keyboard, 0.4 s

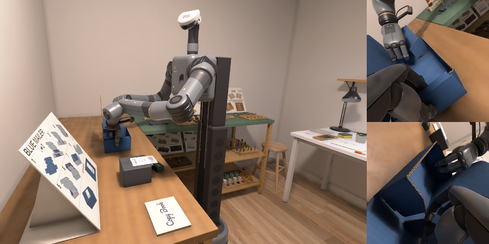R -448 406 1226, -40 90 -15, 29 -3 -96, 0, tips 17 37 107, 24 50 108, 6 45 64, -14 43 56. L -340 400 1031, 0 100 0, 34 -1 -94, 7, tips 17 -36 123, 25 -60 123, 6 -60 123, -14 -44 56. Base. Camera 452, 1 25 97, 100 -4 0

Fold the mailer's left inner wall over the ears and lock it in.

L> r2 w1 x7 B 0 0 0.1
